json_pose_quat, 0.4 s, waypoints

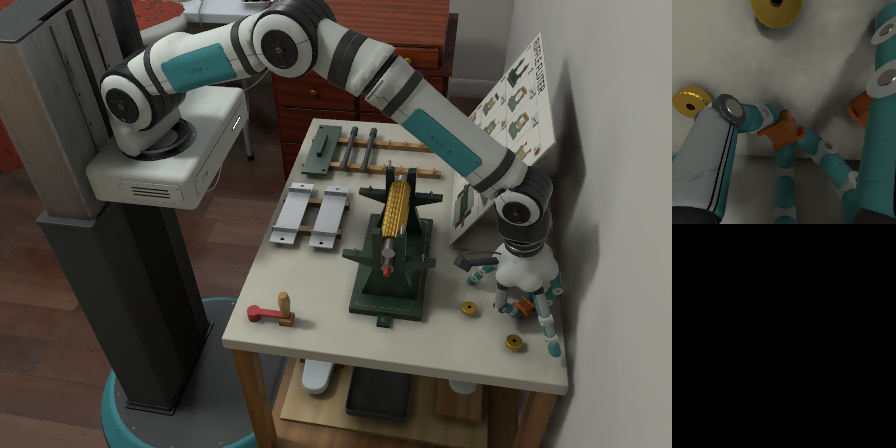R 765 -142 21, 17 4 -99, 73 67 15, 23, tips 0 -20 146, 100 -32 140, 10 16 146, -10 16 146, -101 -33 140. Base. Camera 614 -864 835, -18 72 -67, 98 20 -5
{"arm": {"position": [0.765, -0.142, 0.021], "rotation": [0.069, 0.404, 0.911, 0.051], "gripper": 0.023, "thumb": [0.000, -0.020, 0.146], "index": [0.100, -0.032, 0.140], "middle": [0.010, 0.016, 0.146], "ring": [-0.010, 0.016, 0.146], "little": [-0.101, -0.033, 0.140]}, "base": [0.000, 0.000, 0.000]}

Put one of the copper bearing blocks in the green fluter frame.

{"arm": {"position": [0.746, -0.139, 0.086], "rotation": [0.071, 0.330, 0.940, 0.051], "gripper": 0.009, "thumb": [0.000, -0.005, 0.138], "index": [0.094, -0.031, 0.143], "middle": [0.007, 0.004, 0.141], "ring": [-0.008, 0.005, 0.141], "little": [-0.099, -0.033, 0.140]}}
